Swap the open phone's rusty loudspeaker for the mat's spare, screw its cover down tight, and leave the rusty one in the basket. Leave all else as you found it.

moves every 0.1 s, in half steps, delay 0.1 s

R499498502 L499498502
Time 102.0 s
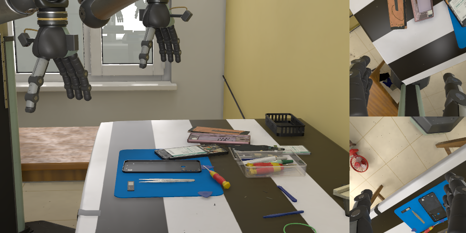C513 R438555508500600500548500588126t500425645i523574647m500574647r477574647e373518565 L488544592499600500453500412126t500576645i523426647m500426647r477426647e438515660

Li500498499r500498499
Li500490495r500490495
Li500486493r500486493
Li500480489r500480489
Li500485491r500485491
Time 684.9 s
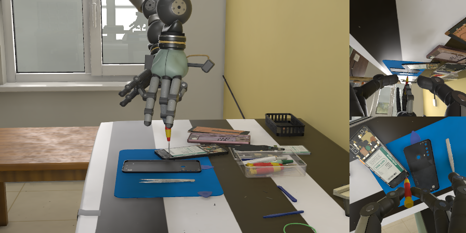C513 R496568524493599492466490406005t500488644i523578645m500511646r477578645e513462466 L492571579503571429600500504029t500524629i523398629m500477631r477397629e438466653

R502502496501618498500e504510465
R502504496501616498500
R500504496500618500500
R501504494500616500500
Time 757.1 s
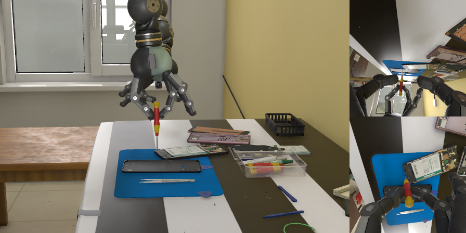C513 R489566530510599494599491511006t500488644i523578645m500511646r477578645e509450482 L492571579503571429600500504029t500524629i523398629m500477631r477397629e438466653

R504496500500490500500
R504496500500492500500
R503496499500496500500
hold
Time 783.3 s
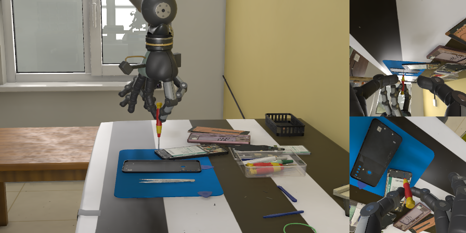C513 R491568532500599511446491584005t500488644i523578645m500511646r477578645e513474458 L492571579503571429600500504029t500524629i523398629m500477631r477397629e438466653

R498504495501610498500e499492522
R497504497501608498500e500482530
R497498497500574500500e502472527
R499494497500528500500e504468517
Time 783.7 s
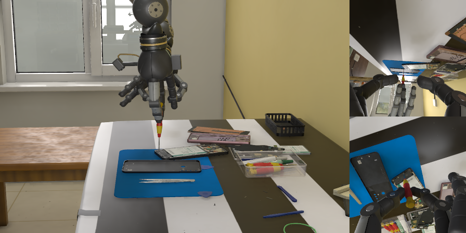C513 R491568531507599508521491597005t500488644i523578645m500511646r477578645e512474461 L492571579503571429600500504029t500524629i523398629m500477631r477397629e438465653

R499492497500468500500e507456505
R498490499500418500500e507456494
R498492499500394500500e505466487
R498496499499388502500e503484488
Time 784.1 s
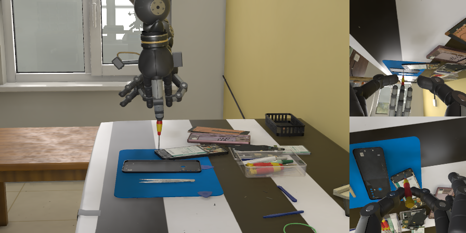C513 R491566531505599510487491599006t500488644i523578645m500511646r477578645e514465463 L492571579503571429600500504029t500524629i523398629m500477631r477397629e438466653

R498500499499390502500
R499498502499388502500
R497498501499386502500
R496498500500386500500e497464527
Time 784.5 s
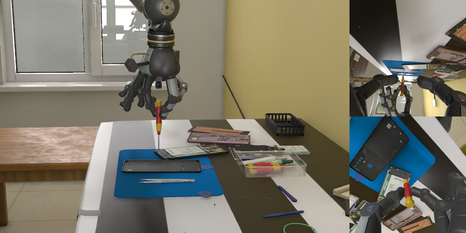C513 R491566532495599509418491556006t500488644i523578645m500511646r477578645e514461462 L492571578503571429600500504029t500524629i523398629m500477631r477397629e438465653

R496498498502386501500
R496498498499386502500
R496498498499384502500e488458547
R498498499500384500500
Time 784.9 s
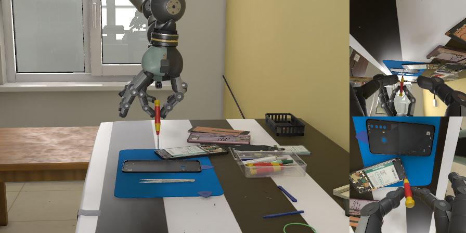C513 R490566532489599502407490464006t500488644i523578645m500511646r477578645e512451471 L492571579503571429600500504029t500524629i523398629m500477631r477397629e438465653

R499498497500386500500e486480542
R497500497500386500500e488502534
R497498497500386500500e491512527
R497498497500386500500e492514525
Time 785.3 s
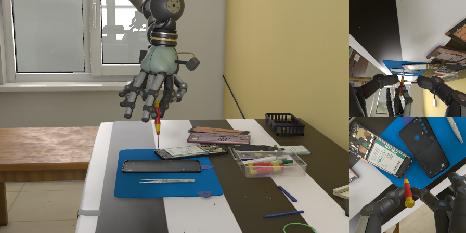C513 R490566531492599493466490406006t500488644i523578645m500511646r477578645e510449479 L492571579503571429600500504029t500524629i523398629m500477631r477397629e438466653

R497498497497384501500e496514520
R497500497497386501500e495516517
R497498497500388500500e495514511
R498496495500386500500e496500509
